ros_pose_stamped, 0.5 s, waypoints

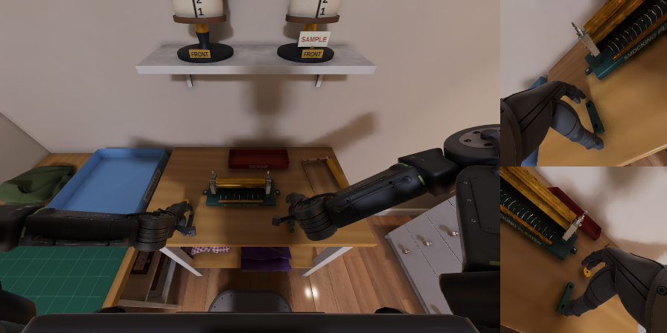R 379 -133 70, 0 1 -100, 100 -9 0, 74, tips 13 -4 104, 21 83 105, 5 82 105, -8 34 55, -18 33 50. L 370 221 25, 1 0 -100, -100 -10 -1, 74, tips 12 4 105, 21 -83 105, 5 -82 105, -8 -34 54, -18 -34 47. Base. Head 0 49. Camera 131 0 587, 66 0 -75, 0 -100 0
right_pose: {position: {x: 0.3786, y: -0.1335, z: 0.0704}, orientation: {x: -0.739, y: -0.674, z: -0.001, w: 0.003}}
right_gripper: {position: 0.0742}
right_thumb: {thumb_x: 0.0128, thumb_y: -0.0042, thumb_z: 0.1043}
right_index: {index_x: 0.0205, index_y: 0.0830, index_z: 0.1051}
right_middle: {middle_x: 0.0052, middle_y: 0.0823, middle_z: 0.1053}
right_ring: {ring_x: -0.0083, ring_y: 0.0340, ring_z: 0.0548}
right_little: {little_x: -0.0182, little_y: 0.0330, little_z: 0.0497}
left_pose: {position: {x: 0.3696, y: 0.2207, z: 0.0254}, orientation: {x: -0.740, y: 0.673, z: -0.001, w: 0.003}}
left_gripper: {position: 0.0737}
left_thumb: {thumb_x: 0.0120, thumb_y: 0.0039, thumb_z: 0.1046}
left_index: {index_x: 0.0205, index_y: -0.0827, index_z: 0.1051}
left_middle: {middle_x: 0.0051, middle_y: -0.0821, middle_z: 0.1050}
left_ring: {ring_x: -0.0081, ring_y: -0.0342, ring_z: 0.0538}
left_little: {little_x: -0.0184, little_y: -0.0337, little_z: 0.0473}
base: {forward: 0.0000, left: 0.0000, turn_left: 0.000}
head: {pan: 0.002, tilt: 0.852}

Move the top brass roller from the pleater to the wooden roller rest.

right_pose: {position: {x: 0.4404, y: -0.0444, z: 0.1326}, orientation: {x: -0.721, y: -0.693, z: 0.001, w: 0.002}}
right_gripper: {position: 0.0745}
right_thumb: {thumb_x: 0.0129, thumb_y: -0.0040, thumb_z: 0.1043}
right_index: {index_x: 0.0195, index_y: 0.0830, index_z: 0.1051}
right_middle: {middle_x: 0.0051, middle_y: 0.0825, middle_z: 0.1055}
right_ring: {ring_x: -0.0084, ring_y: 0.0340, ring_z: 0.0550}
right_little: {little_x: -0.0180, little_y: 0.0330, little_z: 0.0498}
left_pose: {position: {x: 0.3695, y: 0.2216, z: 0.0476}, orientation: {x: -0.740, y: 0.673, z: -0.002, w: 0.002}}
left_gripper: {position: 0.0741}
left_thumb: {thumb_x: 0.0121, thumb_y: 0.0041, thumb_z: 0.1046}
left_index: {index_x: 0.0205, index_y: -0.0824, index_z: 0.1051}
left_middle: {middle_x: 0.0051, middle_y: -0.0827, middle_z: 0.1049}
left_ring: {ring_x: -0.0081, ring_y: -0.0341, ring_z: 0.0554}
left_little: {little_x: -0.0174, little_y: -0.0327, little_z: 0.0503}
base: {forward: 0.0002, left: 0.0000, turn_left: 0.000}
head: {pan: 0.004, tilt: 0.851}
